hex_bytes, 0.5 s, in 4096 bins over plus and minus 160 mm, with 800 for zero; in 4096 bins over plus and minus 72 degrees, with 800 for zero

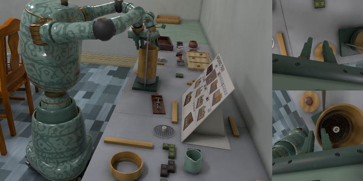R 41 397 1373, 15 92 36, 92 1 -39, 18. L 158 463 1565, 34 92 -18, -48 1 -88, 28. Base. Camera 618, 2 44 90, 100 -4 0

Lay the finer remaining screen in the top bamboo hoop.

8577FE6267FC7FF80ED51800800800800800800BF9800800800
